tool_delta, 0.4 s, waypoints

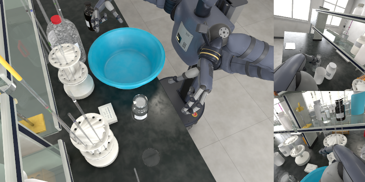R -126 613 705, 37 62 -69, -89 2 -45, 96, tips 15 -12 123, 23 106 124, 6 106 125, -10 40 66, -22 39 60. L 134 536 296, -73 63 -27, -29 8 95, 96, tips 15 12 123, 23 -106 124, 6 -106 125, -11 -41 78, -22 -38 79. Camera 997, 0 87 50, 100 0 0

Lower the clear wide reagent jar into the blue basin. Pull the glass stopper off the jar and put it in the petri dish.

R500500502500500500498t500507501i500493501m500493500r500500500l500500500 L501501504499500501500t500496501i500503501m500502500r500501488l500499481
